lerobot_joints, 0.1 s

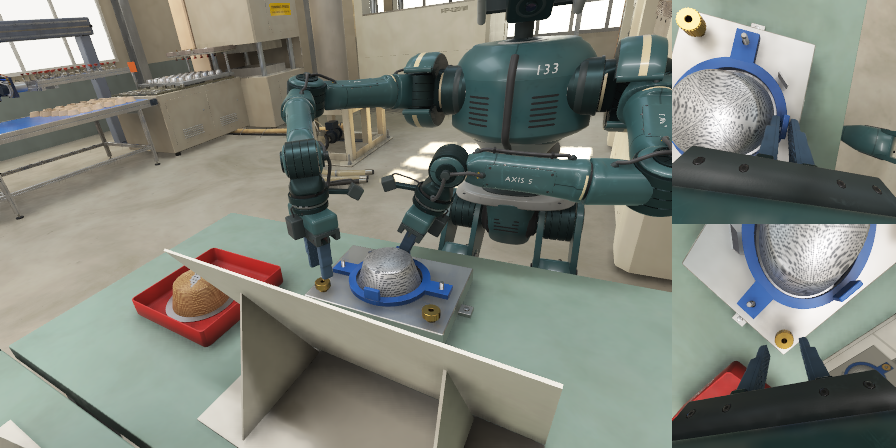R joints 100 38 -110 76 -79 78 -114, 555 -245 85, 1 1 -100, 50 86 1, 42. L joints 74 7 -82 90 77 -71 -8, 410 -137 57, 0 -42 -91, -100 -1 0, 13. Torso joints 393. Base. Camera 1038 129 478, -74 -50 -45, -51 85 -11
{"right_j1.pos": 100.1, "right_j2.pos": 38.1, "right_j3.pos": -109.6, "right_j4.pos": 76.4, "right_j5.pos": -78.5, "right_j6.pos": 78.3, "right_j7.pos": -114.0, "right_grip.pos": 38, "left_j1.pos": 73.5, "left_j2.pos": 6.6, "left_j3.pos": -82.4, "left_j4.pos": 90.4, "left_j5.pos": 77.0, "left_j6.pos": -70.7, "left_j7.pos": -8.2, "left_grip.pos": 12, "t1.pos": 392.7, "forward.pos": 0.0, "left.pos": 0.0, "turn_left.pos": 0.0}

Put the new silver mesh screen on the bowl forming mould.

{"right_j1.pos": 100.1, "right_j2.pos": 38.1, "right_j3.pos": -109.6, "right_j4.pos": 76.5, "right_j5.pos": -78.5, "right_j6.pos": 78.3, "right_j7.pos": -114.0, "right_grip.pos": 38, "left_j1.pos": 73.8, "left_j2.pos": 6.6, "left_j3.pos": -82.1, "left_j4.pos": 90.6, "left_j5.pos": 77.2, "left_j6.pos": -71.0, "left_j7.pos": -8.0, "left_grip.pos": 20, "t1.pos": 392.7, "forward.pos": 0.0, "left.pos": 0.0, "turn_left.pos": 0.0}
